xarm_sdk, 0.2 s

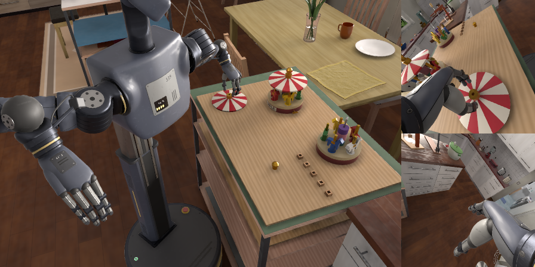R 304 -408 1329, 0 0 -100, 100 0 0, 96, tips 15 -12 123, 21 106 124, 4 106 125, -13 107 122, -28 104 102. L -28 552 936, -1 -9 -100, -99 15 0, 51, tips 15 -14 124, 24 -80 126, 6 -80 125, -10 -40 66, -21 -40 59. Base. Camera 796 -569 1903, -51 54 -67, 76 65 -5
right.set_servo_cartesian([304.1, -408.3, 1329.0, -180.0, 0.0, 90.0])
right.set_gripper_position(850)
right.move_thumb(14.9, -12.0, 123.1)
right.move_index(21.1, 105.6, 124.2)
right.move_middle(3.9, 106.3, 125.3)
right.move_ring(-12.6, 106.7, 121.6)
right.move_little(-28.2, 104.4, 102.2)
left.set_servo_cartesian([-27.9, 551.9, 936.1, -179.8, -5.3, -98.8])
left.set_gripper_position(453)
left.move_thumb(15.1, -13.8, 124.4)
left.move_index(23.7, -79.8, 125.6)
left.move_middle(6.2, -80.0, 125.4)
left.move_ring(-9.9, -40.1, 65.8)
left.move_little(-21.2, -39.5, 59.3)
base.move(0.0, 0.0, 0.0)

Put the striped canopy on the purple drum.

left.set_servo_cartesian([-27.9, 552.0, 933.0, -180.0, -4.6, -98.3])
left.set_gripper_position(389)
left.move_thumb(15.1, -18.8, 124.4)
left.move_index(23.7, -74.8, 125.6)
left.move_middle(6.2, -75.0, 125.4)
left.move_ring(-9.9, -40.0, 65.8)
left.move_little(-20.9, -39.5, 59.3)
base.move(0.1, 0.0, 0.0)
